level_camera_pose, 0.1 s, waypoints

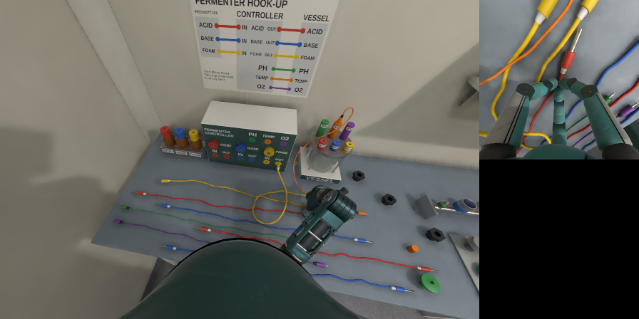R 277 678 261, 4 100 -2, -16 -1 -99, 4, tips 0 -12 154, 8 5 154, -8 5 153. Base. Camera 695, 0 79 61, 100 0 0
R569670315504600498484499401004t500500500i500500500m500500500 B500500500

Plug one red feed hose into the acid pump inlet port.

R569667315504600497484498401025t500526484i469482475m527484478
